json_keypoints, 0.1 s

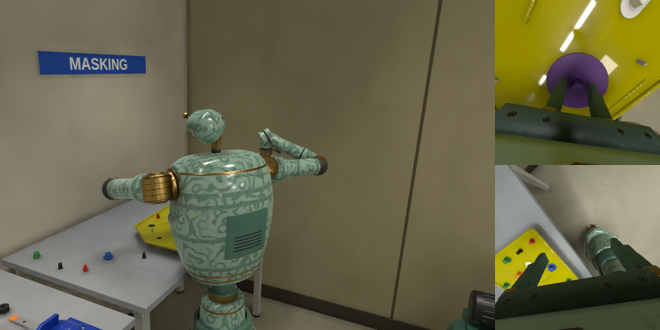R 285 -429 241, -1 0 -100, -98 -18 1, 110. L 322 15 61, -1 -1 -100, -58 -81 1, 37. Base. Camera -1124 742 794, 77 -58 -26, -59 -80 3
{"right": {"points": [286.3, -428.3, 361.0, 348.6, -417.3, 240.1, 220.7, -440.4, 241.9]}, "left": {"points": [323.0, 15.9, 180.9, 305.8, -8.3, 61.3, 338.6, 37.8, 60.6]}, "base": [0.0, 0.0, 0.000]}

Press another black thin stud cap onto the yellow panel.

{"right": {"points": [285.7, -428.1, 361.6, 348.1, -416.8, 240.8, 220.3, -440.2, 242.5]}, "left": {"points": [322.3, 16.5, 185.6, 305.4, -7.8, 65.9, 338.2, 38.3, 65.3]}}
